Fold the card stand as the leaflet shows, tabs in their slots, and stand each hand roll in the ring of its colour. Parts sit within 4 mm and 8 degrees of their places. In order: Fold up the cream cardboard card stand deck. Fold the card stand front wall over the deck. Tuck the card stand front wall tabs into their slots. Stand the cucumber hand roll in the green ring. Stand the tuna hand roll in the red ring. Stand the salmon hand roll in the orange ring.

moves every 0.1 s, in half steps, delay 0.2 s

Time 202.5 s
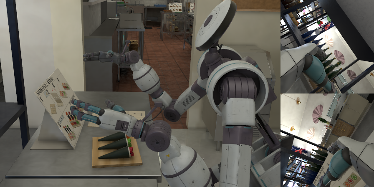C518 R445582668466487407406511533119t521486652i530630654m506630655e562677709 L465588494431482570568517571119t521513652i530370654m506370654e592693479

hold
B497498500
B488493502
B475486504
B463479505
B453473506
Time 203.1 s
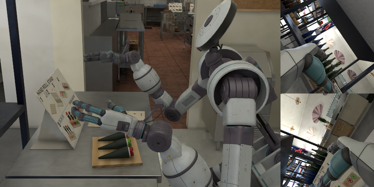C518 R448583669466487407406512532119t521486652i530630654m506630655e566677711 L469589495431483570568517572119t521513652i530370654m506370654e597693481

B447469507
B444468508
B444468508
B447470508
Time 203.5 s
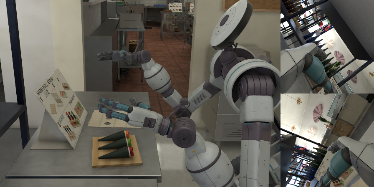C518 R470582677468487406405511531119t521486652i530630654m506630655e586677720 L493588503429482569566517573119t521513652i530370654m506370654e621693491

B453473507
B462478505
B474485504
B487492502
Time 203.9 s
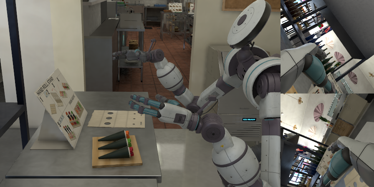C518 R489582684470487406405511529119t521486652i530630654m506630655e604677729 L516588510428482567565517574119t521514652i530370654m506370654e643693501

hold
hold
hold
hold
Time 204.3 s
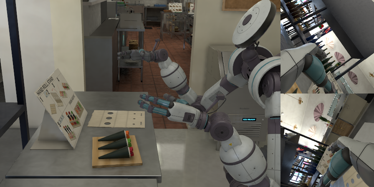C518 R492583684470487405405511528119t521486652i530630654m506630655e607677731 L519589511428482567564517575119t521514652i530370654m506370654e647693503

hold
hold
hold
hold
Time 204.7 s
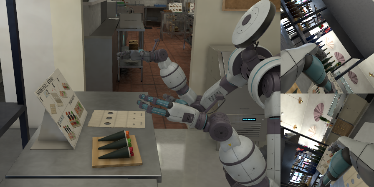C518 R492582685470487405405511528119t521486652i530630654m506630655e607677731 L519588511428482567565517574119t521514652i530370654m506370654e647693503

Li498500500m500510500
Li496500500m500537493
Li493500499m501564468
Li494500499m502561450
Lm503536449
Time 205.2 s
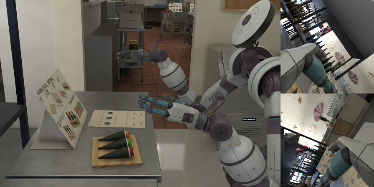C518 R492582685470487405405511528119t521486652i530630654m506630655e607677731 L519588511428482567565517574110t521514652i527371653m506396651e647693503

Lm502512469
hold
Lm500501496
hold
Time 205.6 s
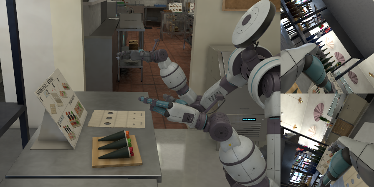C518 R492582685470487405405511528119t521486652i530630654m506630655e607677731 L519588511428482567565517574085t521514652i522371653m508445595e647693503

Lm500500499
Rt509505502i501506498m500502500
Rt540530502i505522490m500516498
Rt567570487i511538476m501536490
Rt559602461i514541468m502549477
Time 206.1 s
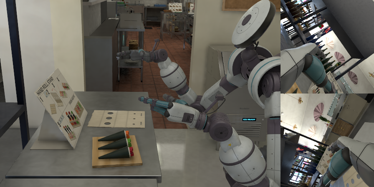C518 R492582685470487405405511528119t527489653i530633653m506632655e607677731 L519588511428482567565517574085t521514652i522371653m508446593e647693503

Rt529588457i511527476m502543472
Rt501554469i507515483
Rt493524485m501513486
Rt494510494
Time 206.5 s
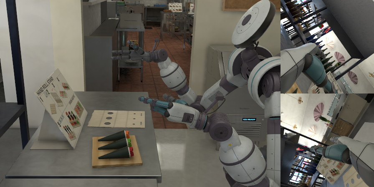C518 R492582685470487405405511528069t596592617i545676621m508686630e607677731 L519588511428482567565517574085t521514652i522371653m509446593e647693503

Rt497505496
hold
Rt500501499
R500500496502498500500 L498502506498500500500t500498500i499509502
